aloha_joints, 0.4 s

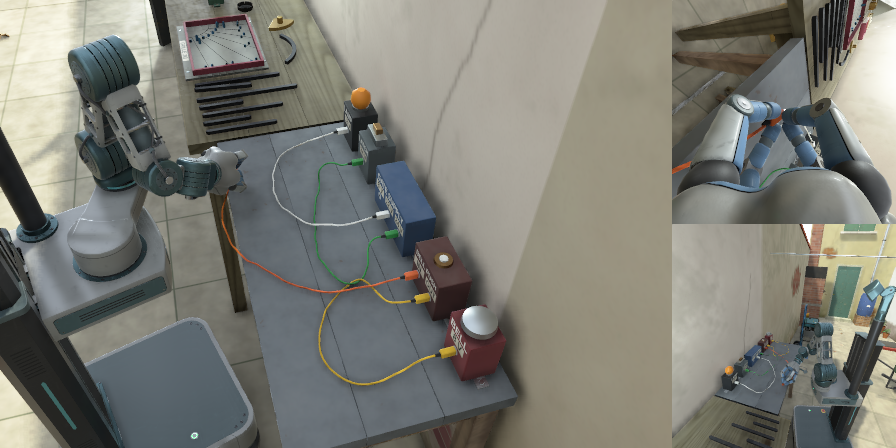R joints -58 135 17 145 -59 39 -51, 399 101 67, 53 62 -58, 80 -16 58, 10, tips 0 -19 156, 9 0 153, 0 10 152, -19 0 156. Torso joints 514. Camera 48 -985 990, 36 60 -71, 86 -52 0
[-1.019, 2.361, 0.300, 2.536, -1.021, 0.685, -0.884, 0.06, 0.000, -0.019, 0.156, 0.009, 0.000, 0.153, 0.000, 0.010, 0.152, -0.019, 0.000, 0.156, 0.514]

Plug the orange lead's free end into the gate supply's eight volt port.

[-0.811, 2.361, 0.040, 2.548, -1.227, 0.789, -0.577, 0.00, 0.000, 0.003, 0.144, -0.013, 0.000, 0.136, 0.000, -0.013, 0.136, 0.013, 0.000, 0.134, 0.515]
